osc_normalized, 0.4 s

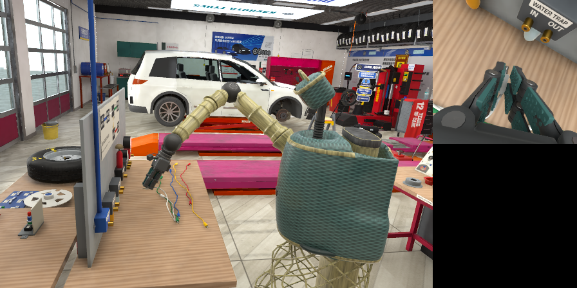R 807 31 138, 42 23 -88, 49 -87 1, 12. Base. Camera 355 1367 725, 10 -96 -26, -99 -12 6

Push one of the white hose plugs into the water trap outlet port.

[0.275, -0.138, -0.066, -0.005, -0.001, -0.302, 1.00, 0.000, 0.000, 0.000]
